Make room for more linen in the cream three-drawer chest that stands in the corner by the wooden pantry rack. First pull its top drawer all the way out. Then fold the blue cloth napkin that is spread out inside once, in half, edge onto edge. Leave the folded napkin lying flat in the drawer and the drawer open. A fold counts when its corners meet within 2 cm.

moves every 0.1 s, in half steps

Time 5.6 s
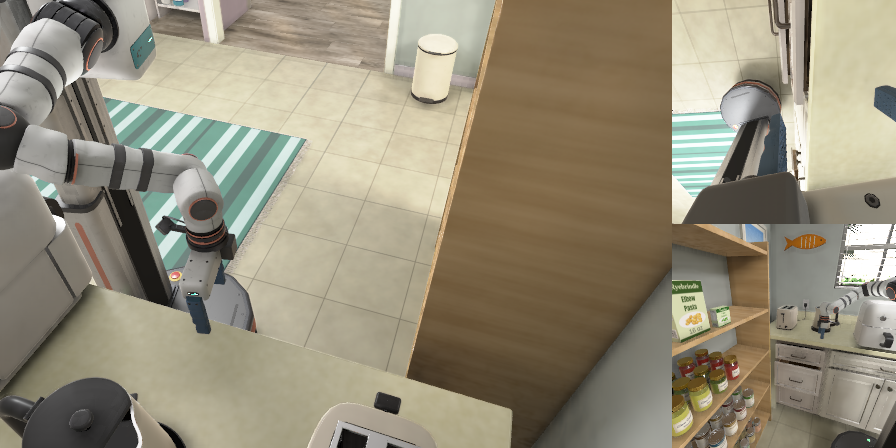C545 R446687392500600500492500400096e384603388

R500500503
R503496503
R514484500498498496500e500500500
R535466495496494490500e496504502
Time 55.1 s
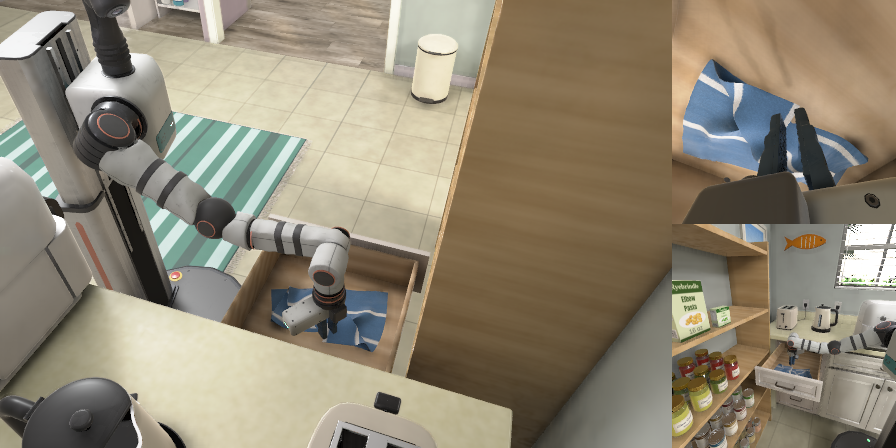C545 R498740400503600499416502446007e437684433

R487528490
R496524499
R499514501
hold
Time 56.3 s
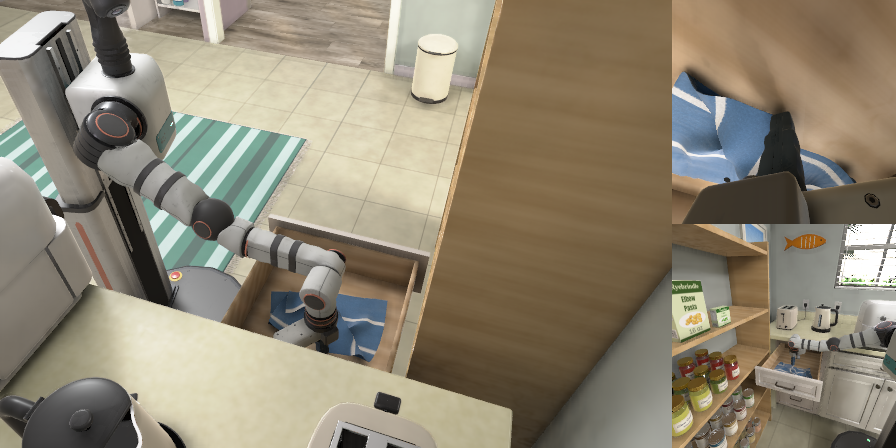C545 R494746391502600499416501446000e437681429

R491500480
R494500492
hold
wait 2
R497502503
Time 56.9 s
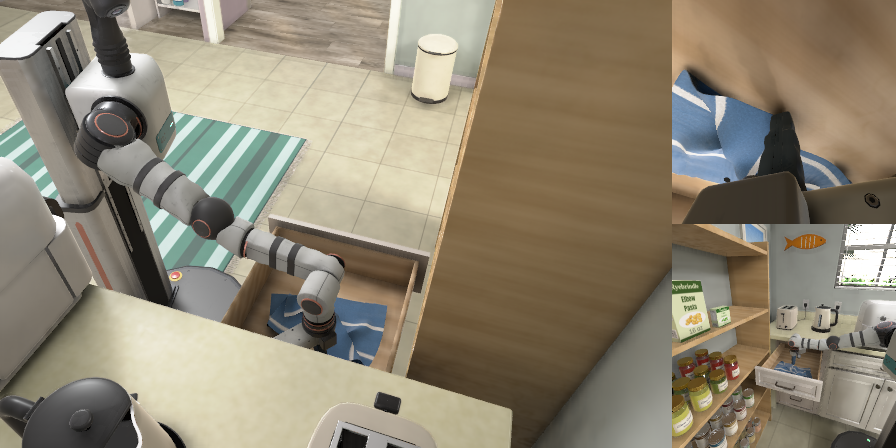C545 R493746389502600499416501446000e438679428

hold
hold
R499504504
R502504516
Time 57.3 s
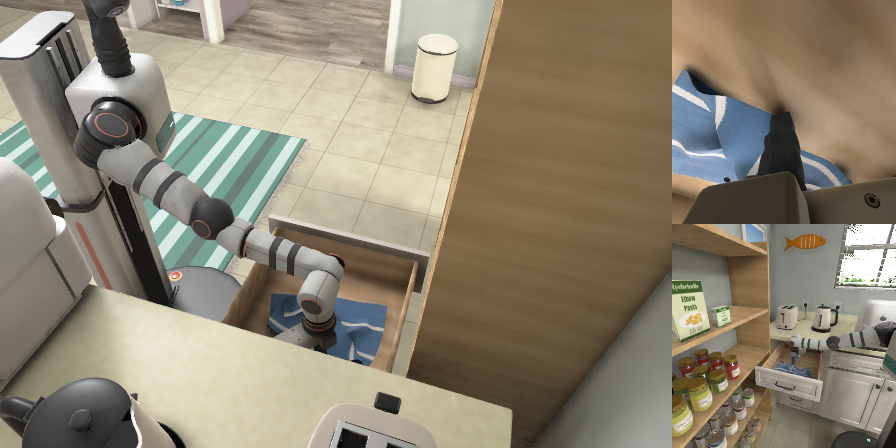C545 R493746389502600499416501446000e437679428

R505506527
R508506532
R508506535
R508506535
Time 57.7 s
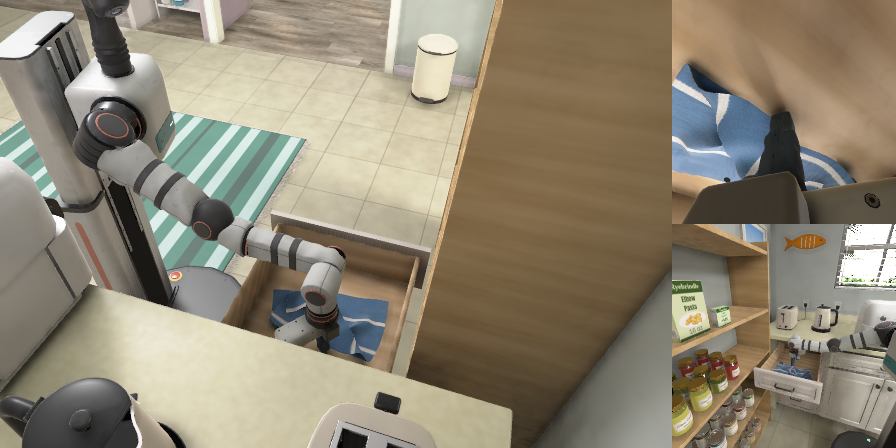C545 R495746395502600499416501446000e437682431

R508508532
R505508521
hold
hold
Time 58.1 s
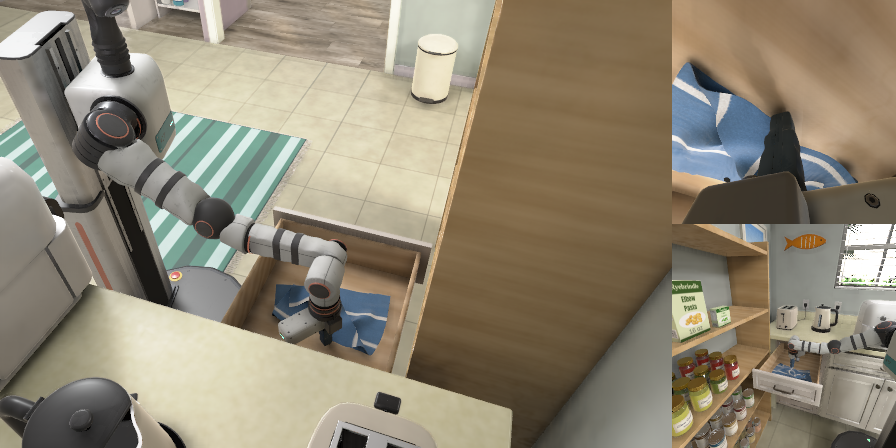C545 R496746398502600499416501446000e437683433

hold
R499490499501508501500
R496478496501520501519
R503470500501538499500
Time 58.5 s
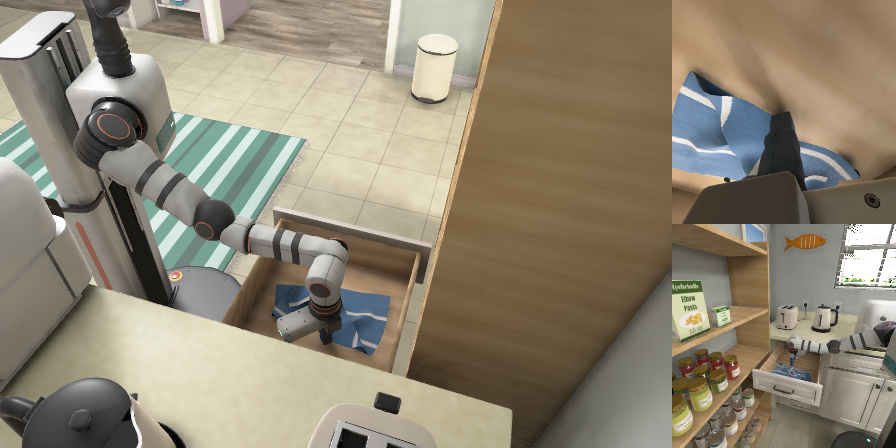C545 R496743398501600500410501456000e437683432

R510470507501554499540
R514474511501560501537
R514480511501560501525
R513484510500552500500
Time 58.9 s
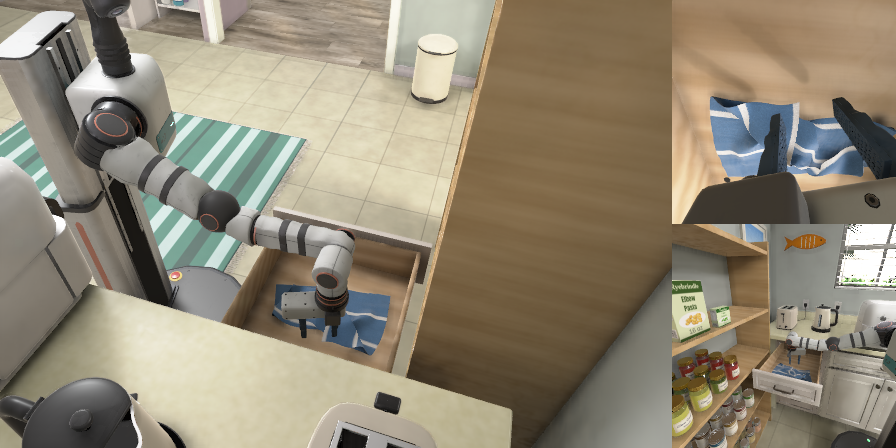C545 R499738399501600500400501500054e440678433

R510488507501538499500
R504492504501520499500
hold
hold
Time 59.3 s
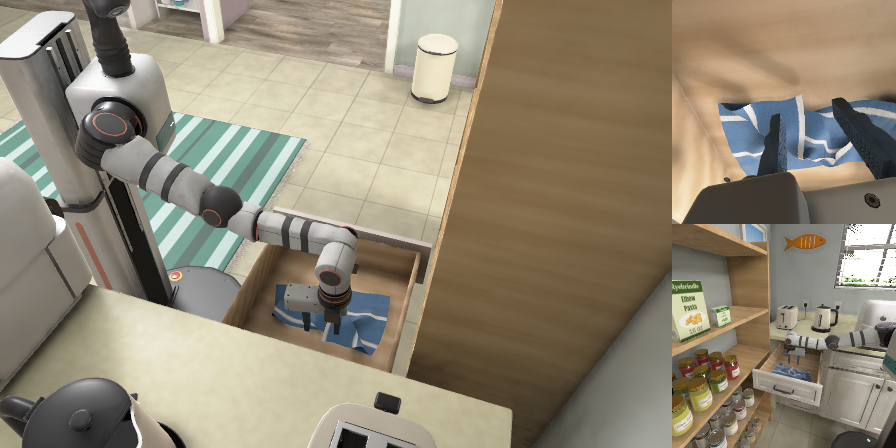C545 R501737400502600500401501513054e441675434

R501502501493494499500
R503506500484488499500
R506508500479484499500
R508510500474482498500
